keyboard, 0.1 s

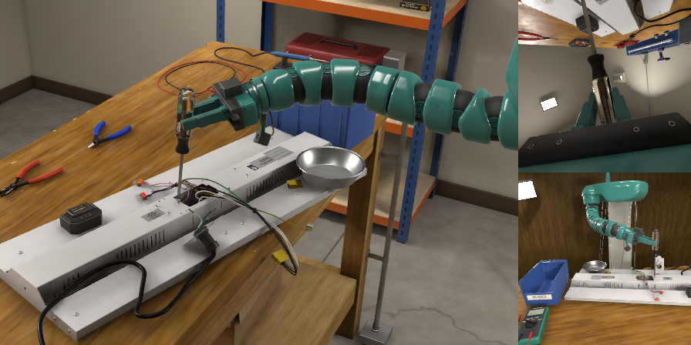R -114 579 1219, -92 20 -35, 36 5 -93, 25. Camera 808, 2 49 87, 100 -3 0

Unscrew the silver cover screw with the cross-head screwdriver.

> r4 w1 x25
